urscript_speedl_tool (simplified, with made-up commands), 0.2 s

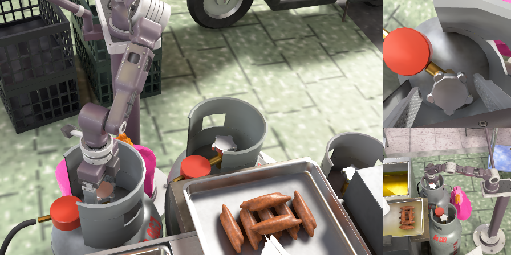R -157 956 700, -1 100 0, 31 0 95, 86. Camera 948, 4 71 70, 100 -6 0

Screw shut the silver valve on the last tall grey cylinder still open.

speedl(in_tool([0.003, 0.000, -0.006, 0.00, 0.00, 0.00]), a=5)
rq_move(56)
